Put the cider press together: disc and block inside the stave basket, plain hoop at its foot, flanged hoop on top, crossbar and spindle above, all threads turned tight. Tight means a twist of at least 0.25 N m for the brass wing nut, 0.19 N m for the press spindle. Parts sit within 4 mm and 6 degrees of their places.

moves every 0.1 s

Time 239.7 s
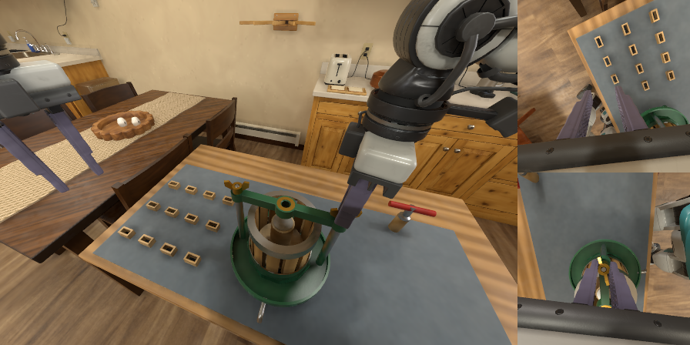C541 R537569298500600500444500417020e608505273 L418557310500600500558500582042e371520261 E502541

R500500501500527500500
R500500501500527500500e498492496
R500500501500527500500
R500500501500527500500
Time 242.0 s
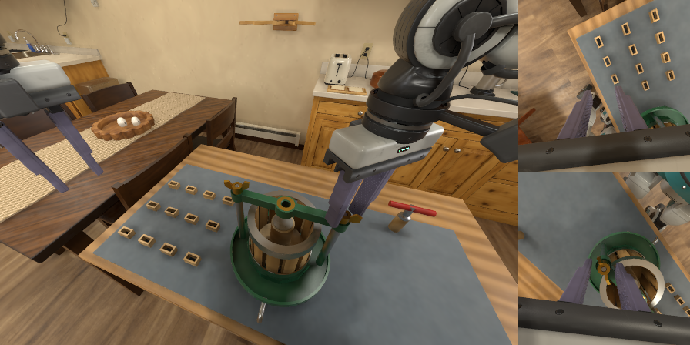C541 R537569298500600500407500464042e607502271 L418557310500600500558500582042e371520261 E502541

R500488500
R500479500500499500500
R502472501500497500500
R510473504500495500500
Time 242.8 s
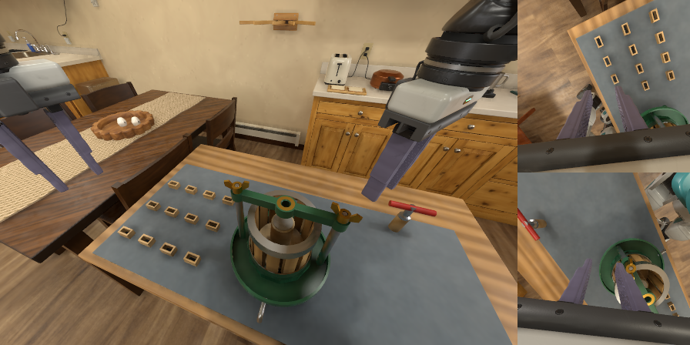C541 R553559305499600500416499445042e614504265 L418556310500600500558500582042e371520261 E502541

R539524518500487499500
R539525517500487499500
R538526517500486499500e515518489
R539526517501486499500e513516489
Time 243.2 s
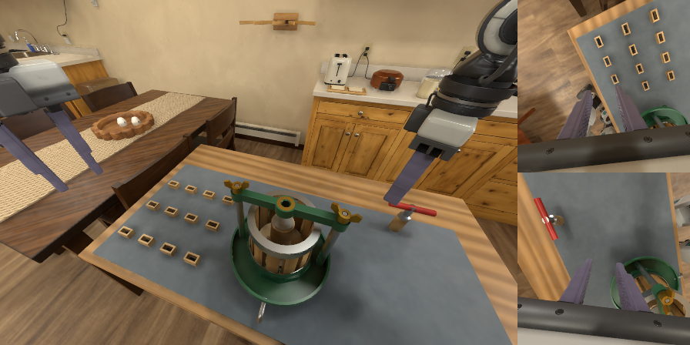C541 R570571313499600499429499429042e622514261 L418556310500600500558500582042e371520261 E502541

R538525517501487500500e512517490
R538525518501487500500e510516491
R538525517500487499500
R538525517500487499500
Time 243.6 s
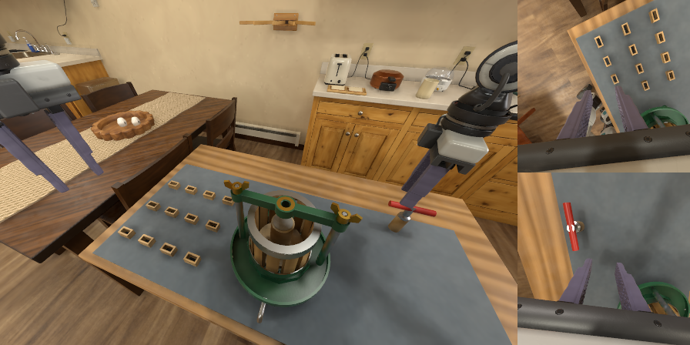C541 R587582320499600499445499417042e626521257 L418557310500600500558500582042e371520261 E502541

R538525517501487500500
R536524516501487500500
R533521515501488499500
R527517513501490499500
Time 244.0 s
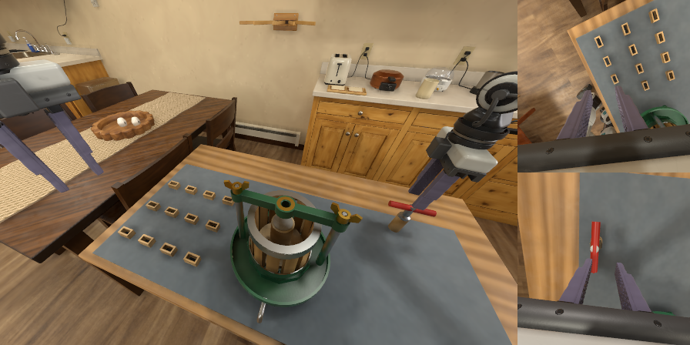C541 R603592327500600500461500408042e627526256 L418556310500600500558500582042e371520261 E502541

R521514510500493499500
R515510507500495500500
hold
hold
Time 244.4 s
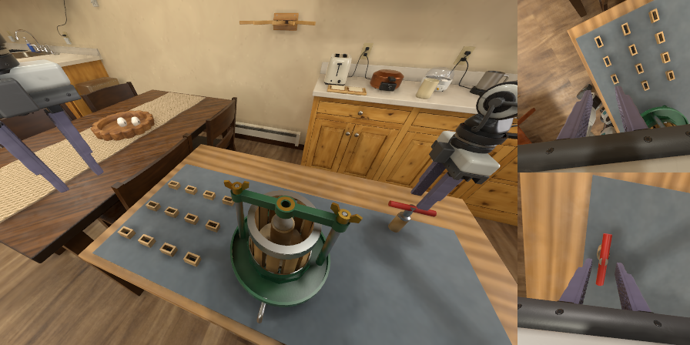C541 R608596329499600499467499406042e627528257 L418556310500600500558500582042e371520261 E502541

hold
R500500500
R500504500
R500512500
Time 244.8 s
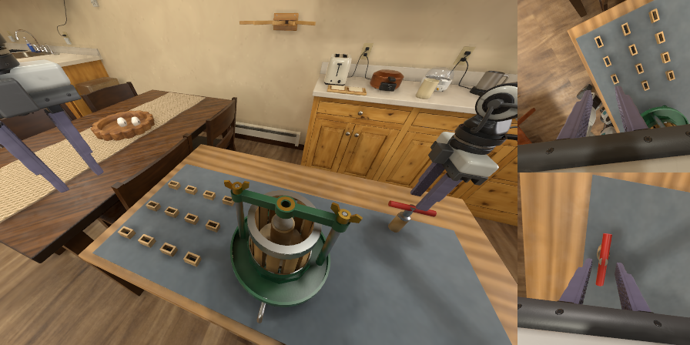C541 R608597329500600500467500406042e627528257 L418556310500600500558500582042e371520261 E502541

R500519500500501500500
R500523501e500502500
R500522500
R500516500
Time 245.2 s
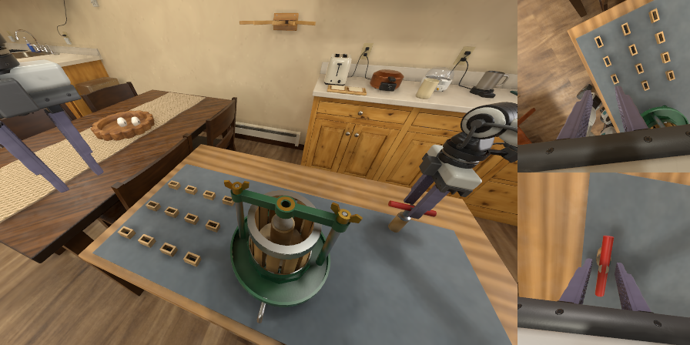C541 R608606329500600500466499406042e627530257 L419557310500600500558500582042e371520261 E502541

R500511500
R500505500
hold
hold
R500500500500500500460
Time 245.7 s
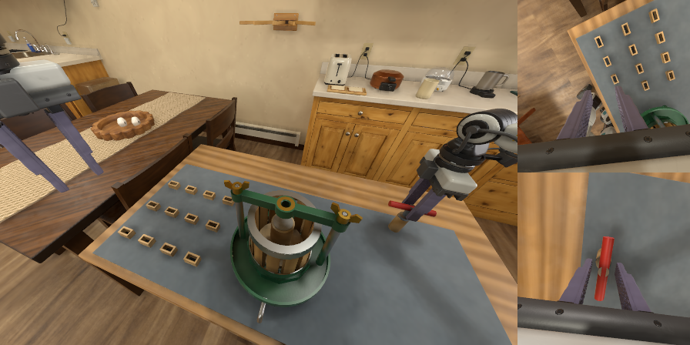C541 R608608329500600500466500406042e627531258 L419557310500600500558500582042e371520261 E502541

R500500500500500500460
R500500500500500500460
R500500500500500500469
hold
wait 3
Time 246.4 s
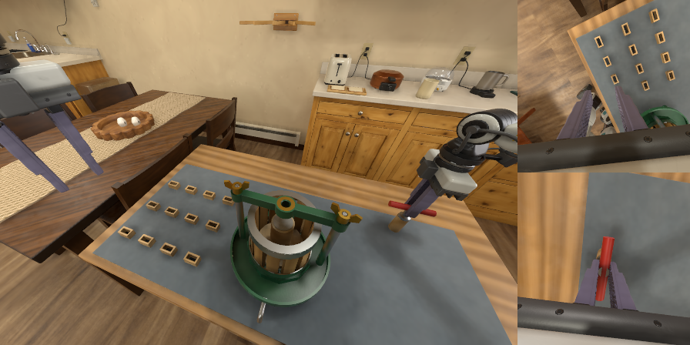C541 R608608329500600500466500406018e627531258 L418557310500600500558500582042e371520261 E502541

R500491500
R500481500
R499470500
R499463500
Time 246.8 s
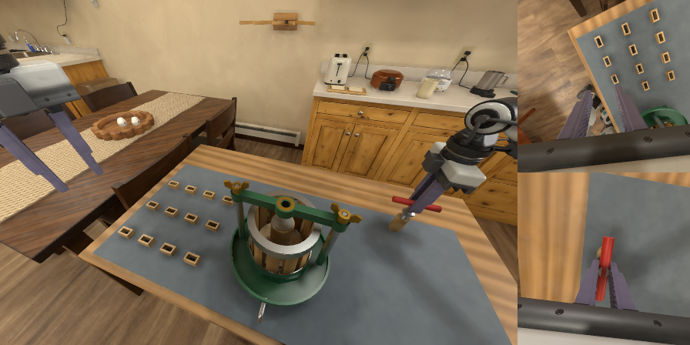C541 R608601329499600500466500406018e627529257 L418556310500600500558500582042e371520261 E502541

R498460500
R495459499
R484459496
R472459494
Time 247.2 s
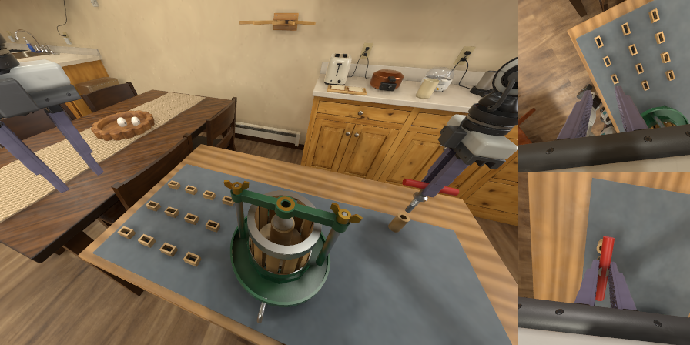C541 R605583329499600500466500406018e626524257 L418556310500600500558500582042e370520261 E502541

R463464492e493483505
R458470490e492483506
R455475489e490485509
R454478489500500500500e489485510
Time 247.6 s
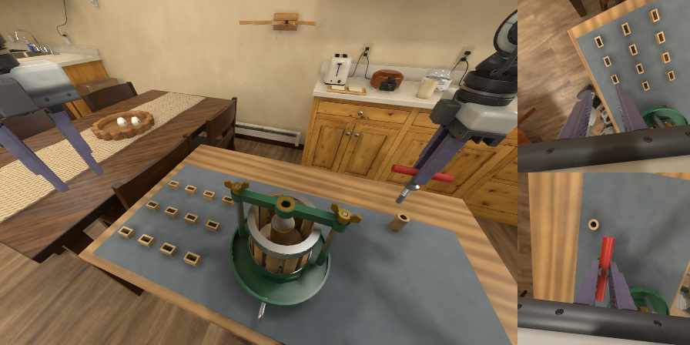C541 R587569325500600500466500406018e623517260 L418556310500600500558500582042e371520261 E502541

R453478489
R453478489
R453479489
R453478489
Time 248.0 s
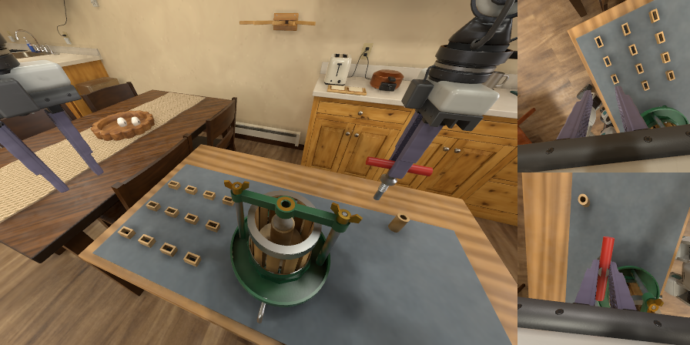C541 R566560320500600500466500406018e616510266 L418557310500600500558500582042e371520261 E502541

R453478488e477480513
R453478488e475479512
R453478489e473480513
R454478490e471480512
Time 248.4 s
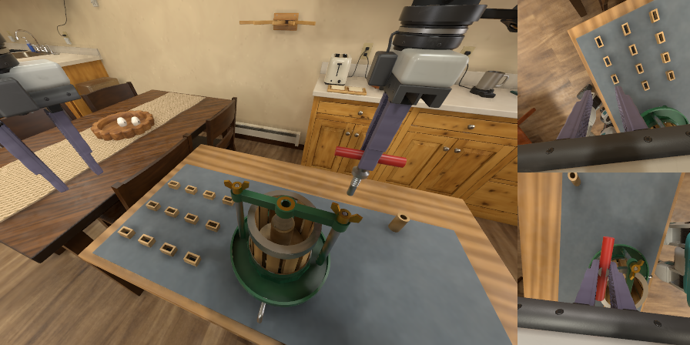C541 R545551315500600500466500406018e604501273 L419556310500600500558500582042e371520261 E502541

R454479489e468480511
R453479489e466481509
R453480489e465483508
R456484489e466485506
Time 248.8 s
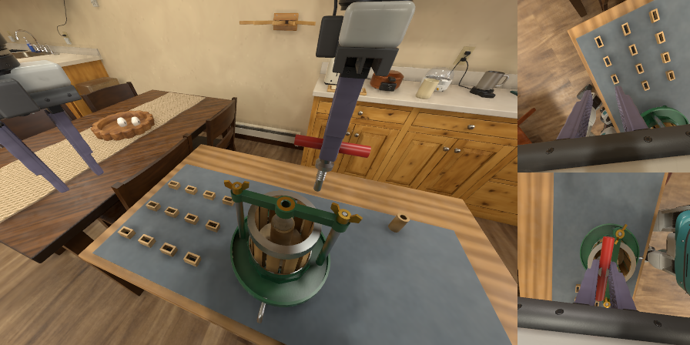C541 R524542310500600500466500406018e589493277 L418557310500600500558500582042e371520261 E502541

R464498491
R474511494
R487517497
R497516499
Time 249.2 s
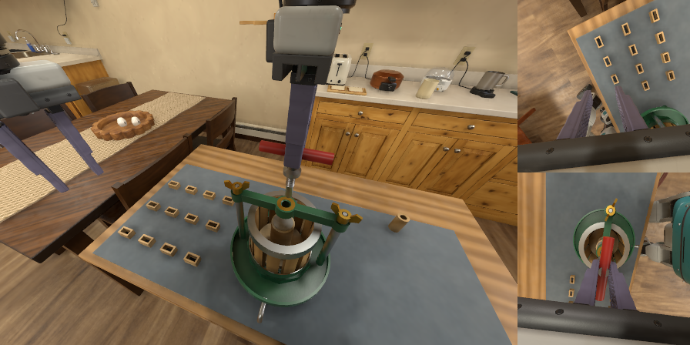C541 R512545307500600500466500406018e581491280 L419557310500600500558500582042e371520261 E502541

R500510500
hold
hold
hold
R501499500
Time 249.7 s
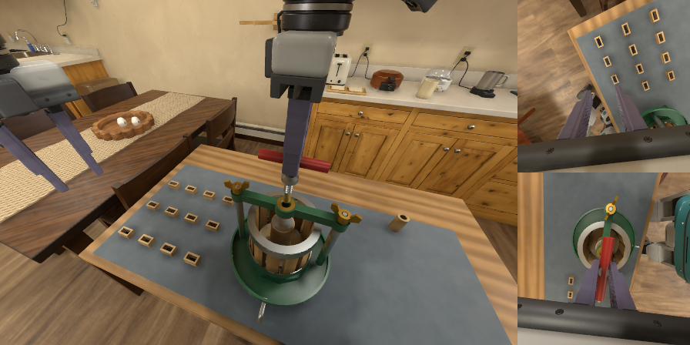C541 R512547307500600500466500406018e581492281 L419557310500600500558500582042e371520261 E502541

R501501500
R501504500500500499500
R501505500
R500505500
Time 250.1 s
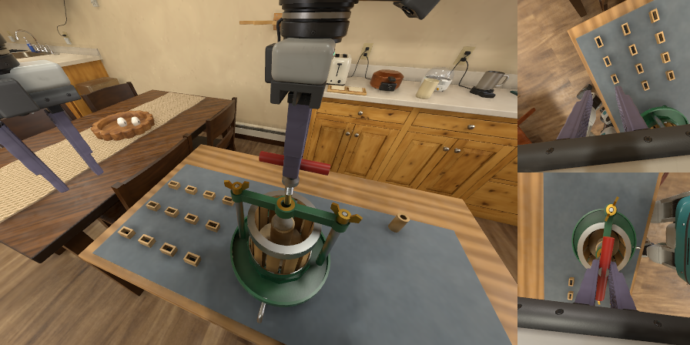C541 R513549307501600500466500406018e581493281 L418557310500600500558500582042e371520261 E502541

R500504500
R500504500
R500505500
R501506500
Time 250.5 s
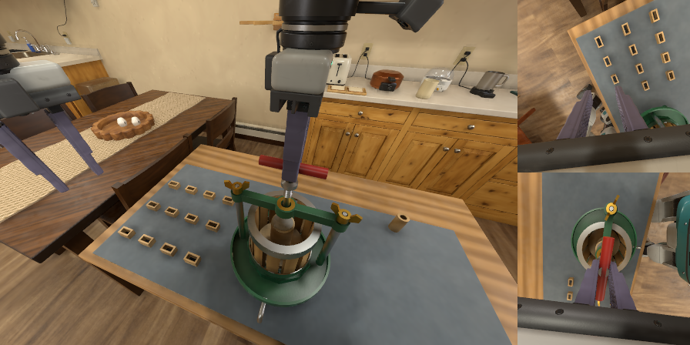C541 R513551307501600500466500406018e582494282 L419557310500600500558500582042e371520261 E502541

R500505500
R500504500
R500504500
R500504500
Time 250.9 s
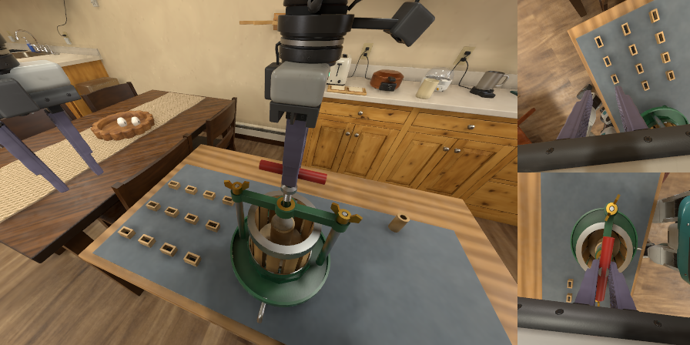C541 R513554307501600500466500406018e582495282 L418557310500600500558500582042e371520261 E502541

R500505500
R500505500
R500505500
R500504500
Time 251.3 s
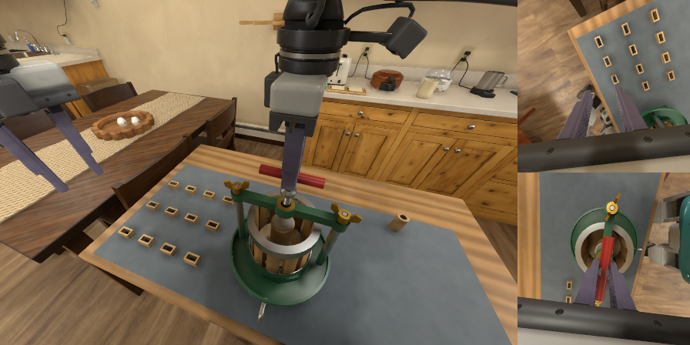C541 R512556307501600500466500406018e583496283 L418557310500600500558500582042e371520261 E502541

R500504500
R500504499
R501505499
R501504500
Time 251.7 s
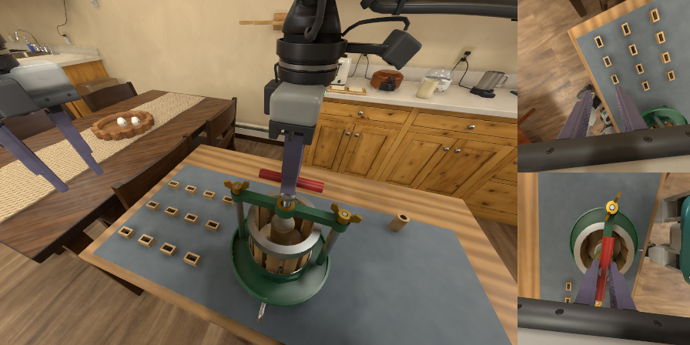C541 R512558307501600500466501406018e583496283 L419557310500600500558500582042e371520261 E502541

R501502500
R500502500
hold
hold
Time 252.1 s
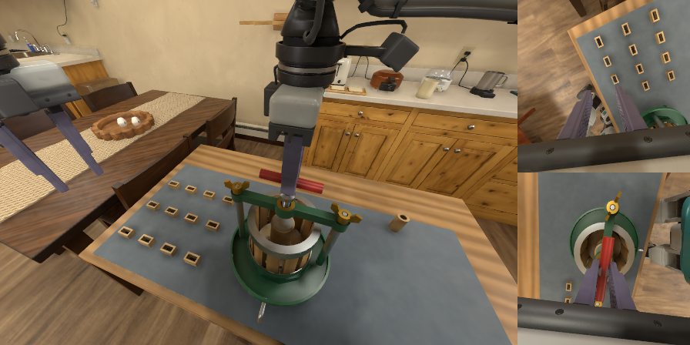C541 R513559307501600500466500406018e583496283 L419557310500600500558500582042e371520261 E502541

R500502500500523501500e500492494
R500502500501546501500
R501501500501554500500
R501501500501554500500
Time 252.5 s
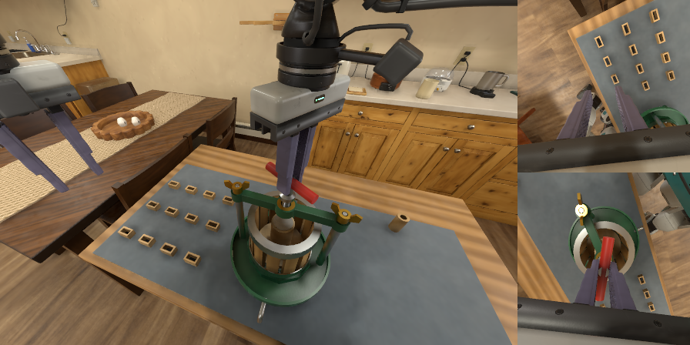C541 R512559307500600500416500446018e582492280 L418557310500600500558500582042e371520261 E502541

R501502500501554499500e495483488
R501502500501554499500
R501502500501554499500
R502502500501551499512
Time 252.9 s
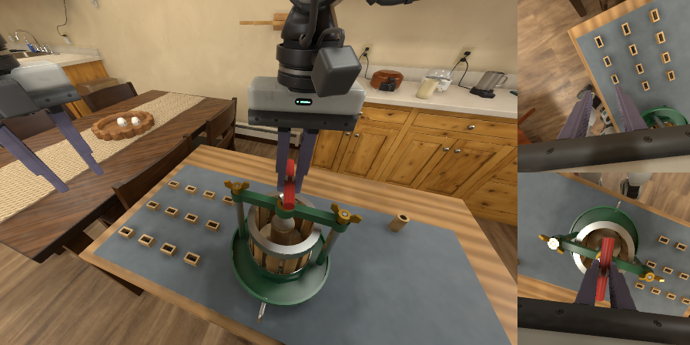C541 R512559307500600500403500524018e580486275 L419557310500600500558500582042e371520261 E502541

R502502500501532499500
hold
hold
R501502500
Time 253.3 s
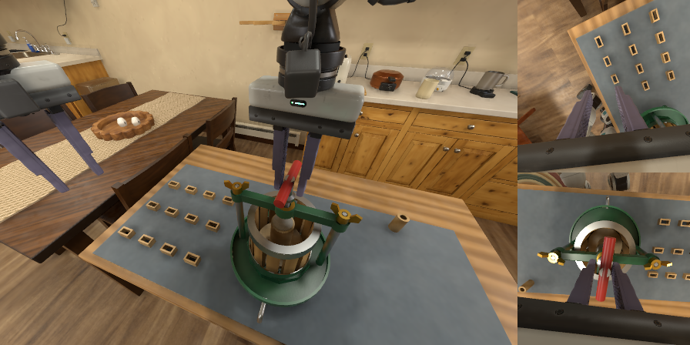C541 R513560307501600500409501542030e579484274 L418557310500600500558500582042e370520261 E502541

R499500500500500500500
hold
hold
hold
R500492500
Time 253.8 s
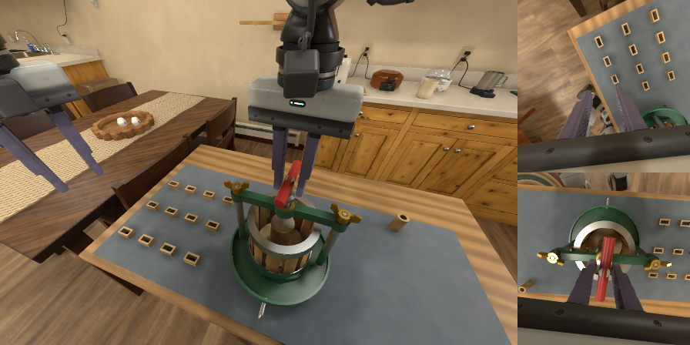C541 R513560307501600500409501542030e579484274 L418557310500600500558500582042e371520261 E502541

R500484500e498494494
R499481500e497493493
R502483499500500500470
R513490499
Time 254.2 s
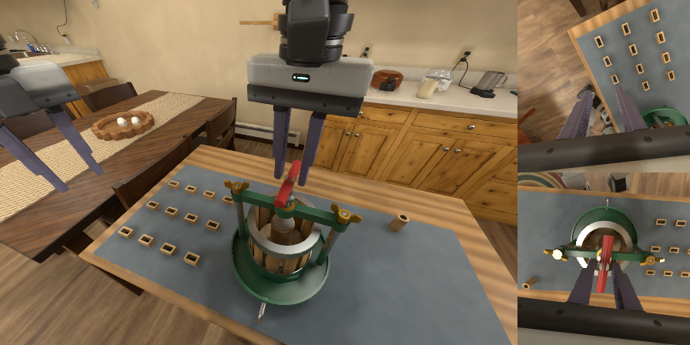C541 R513552307501600500409501542030e578481271 L419557310500600500558500582042e371520261 E502541

R523499497
R522502494
R513503490
R502511488
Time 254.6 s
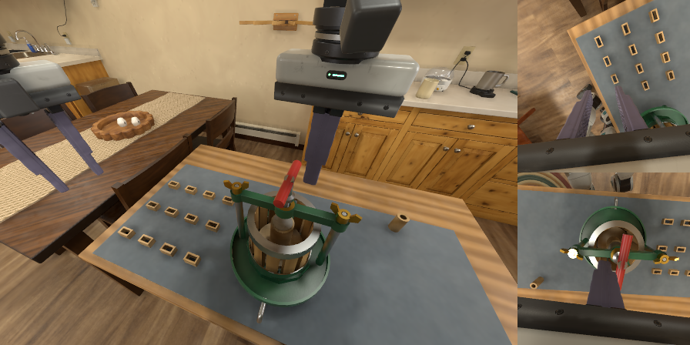C541 R521552304500600500409500542000e586482268 L418556310500600500558500582042e370520261 E502541

R493518487500499499500
R484514486500495499500
R475505487500490500500
R470501495500489501500
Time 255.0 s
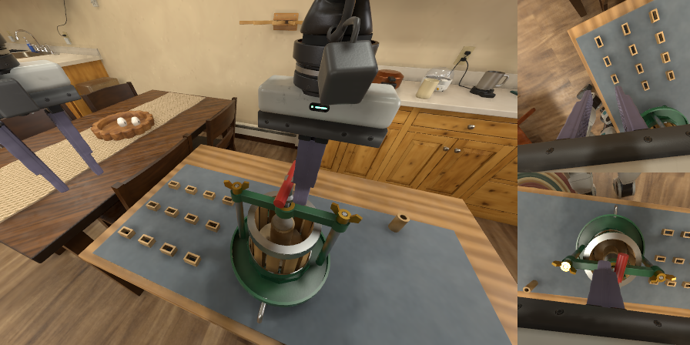C541 R514558299501600501406501534000e582481269 L418557310500600500558500582042e371520261 E502541

R470500506500489500500
R475500518499488500500
R482501526500488501500
R495501530500489501500e490509512
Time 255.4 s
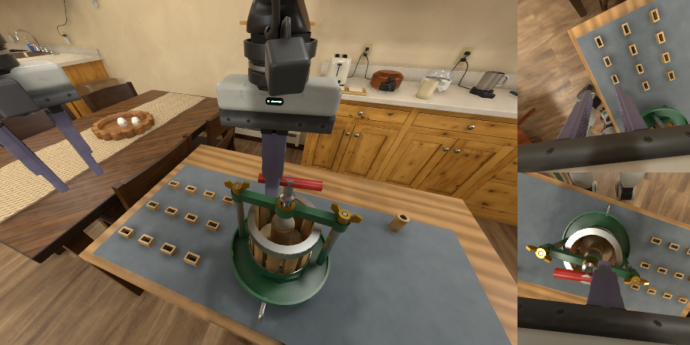C541 R504558305501600500402501517000e572484276 L419557310500600500558500582042e371520261 E502541

R506501531500489500500
R517501526500489500500
R525501517501488501500
R530501506501488501500
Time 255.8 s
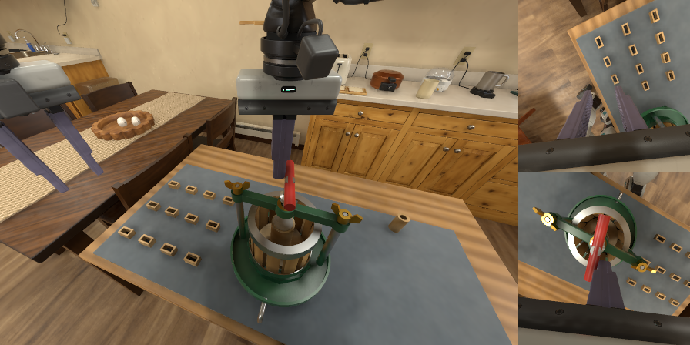C541 R510558316500600500400500500000e576488279 L419557310500600500558500582042e371520261 E502541

R532501495500489500500
R526500484500489499500
R518500475500489499500
R507500470500489499500
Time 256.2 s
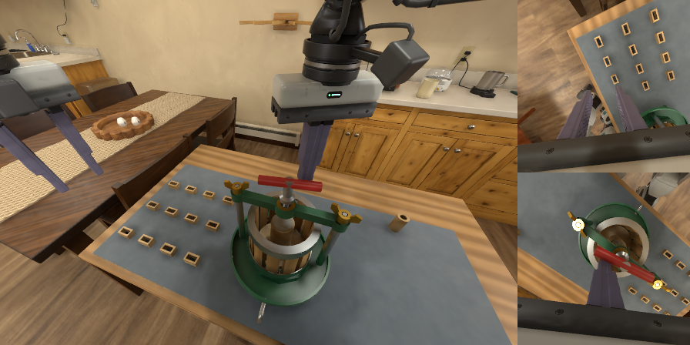C541 R521559310500600501402501482000e588490275 L418557310500600500558500582042e371520261 E502541

R496501469500488500500
R484501474500488500500
R475500481499489500500e482493503
R469500491499489500500
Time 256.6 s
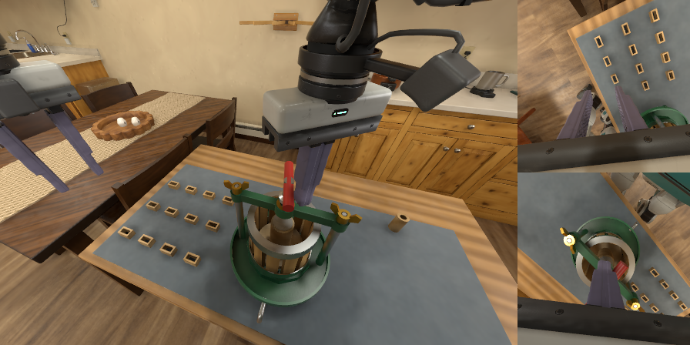C541 R515559299500600501406501465000e586488274 L418557310500600500558500582042e370520261 E502541

R468500503500489500500
R474501516500489500500
R481501525500488500500
R491501530500488501500
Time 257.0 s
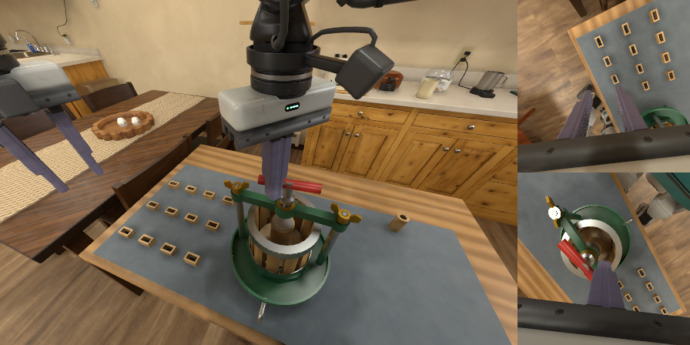C541 R504559304501600501414501449000e575489280 L418557310500600500558500582042e371520261 E502541

R503501531500489501500
R515501527500489501500
R524501521501489500500
R529501509501489500500
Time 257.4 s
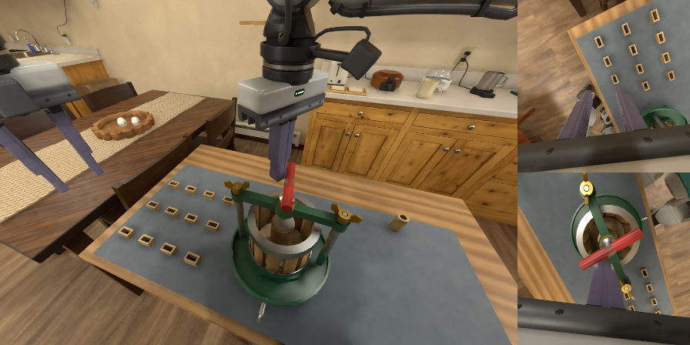C541 R509560316500600501424500435000e577494284 L419557310500600500558500582042e371520261 E502541

R531501497500488500500
R528500486500488499500e527501489
R521501477500489499500e524498487
R509501471500489500500
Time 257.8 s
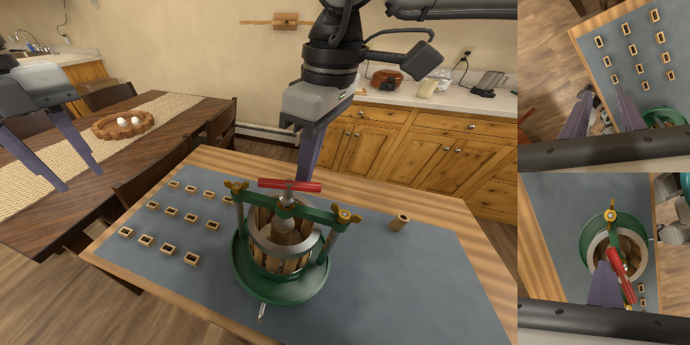C541 R521560311500600501437501423000e589495279 L418557310500600500558500582042e371520261 E502541

R498500469500489500500
R487500472500489499500
R477500478499488499500
R470501489499488500500
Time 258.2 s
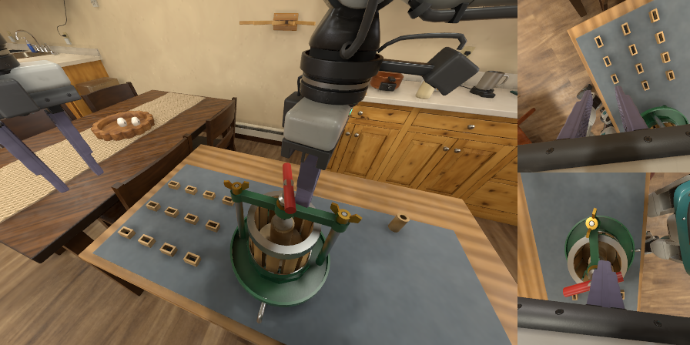C541 R516560299500600501452501412000e588494279 L418557310500600500558500582042e370520261 E502541

R469501501499489501500
R472501513500489501500
R478500523500489500500
R489501528500489500500e484506509
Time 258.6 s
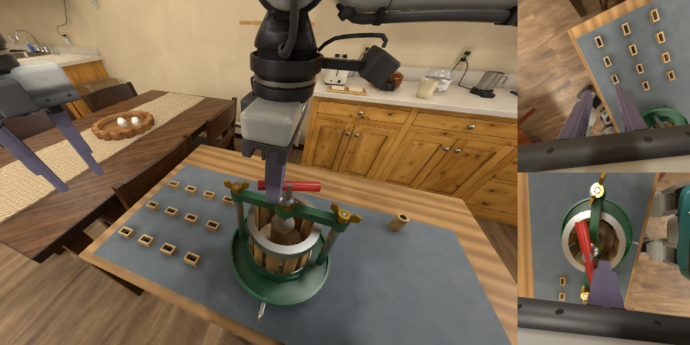C541 R504560304500600501467500405000e577495285 L418557310500600500558500582042e371520261 E502541

R500501531500488500500
R513501529501488500500
R522501523501489500500
R529501512500489501500
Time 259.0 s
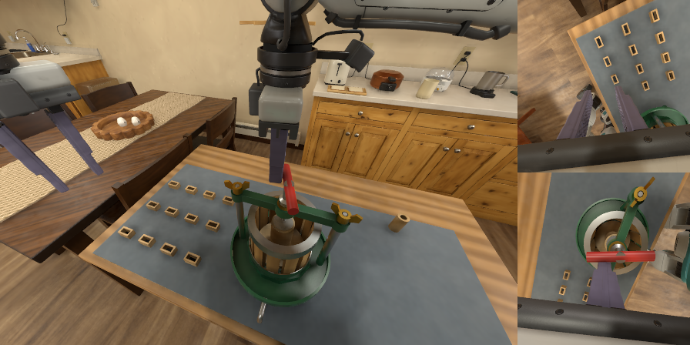C541 R508561315500600501485501401000e578499287 L419557310500600500558500582042e371520261 E502541

R531501501500489500500
R529501489500489500500
R522500478500489500500
R512500471500488500500
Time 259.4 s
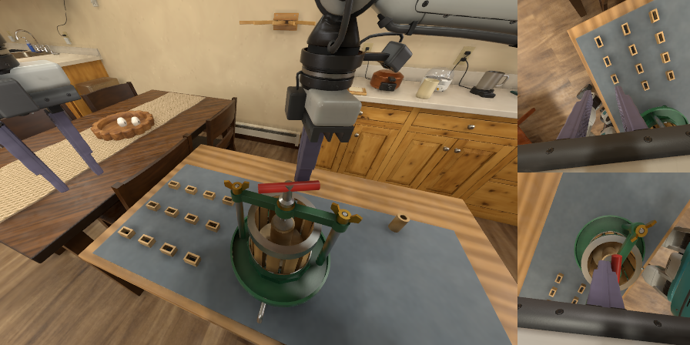C541 R520561311499600501502501400000e590502283 L418557310500600500558500582042e371520261 E502541

R502500468500488499500e509496492
R489501471499489499500e496493498
R479500477499489500500
R472500487499489500500
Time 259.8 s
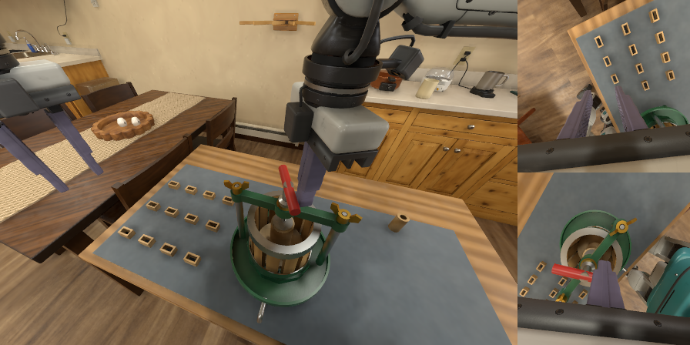C541 R517561299499600501520501402000e590500282 L419556310500600500558500582042e371520261 E502541

R469501497500488500500
R470501510500488500500
R476501520500489501500
R487501527499489501500
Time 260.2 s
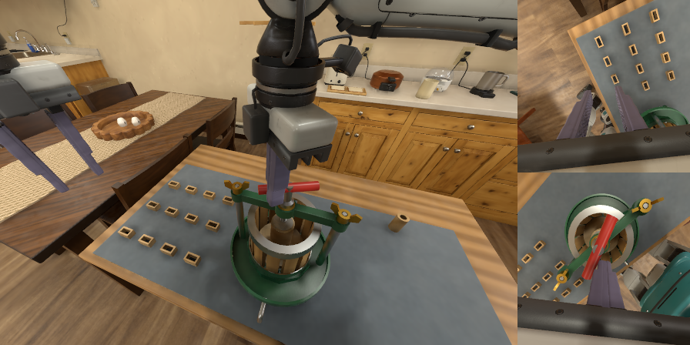C541 R505562303499600501537501407000e578501287 L419557310500600500558500582042e371520261 E502541

R497501531500489500500
R509501530501489500500
R520501525501488500500
R528501514500488500500
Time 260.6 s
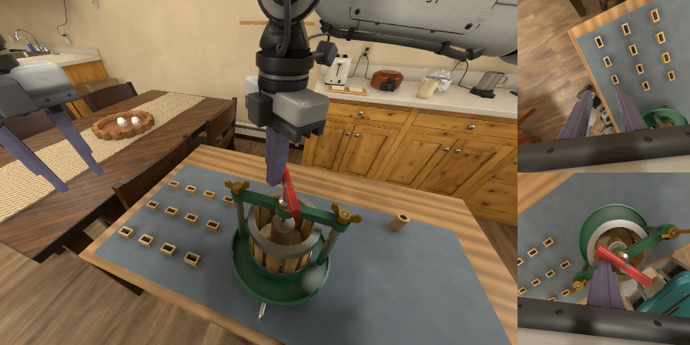C541 R508562315499600500553501415000e578505290 L419557310500600500558500582042e371520261 E502541

R529499505500490500500e524503493
R519490501500494500500e515496492
R507482499
R496485489
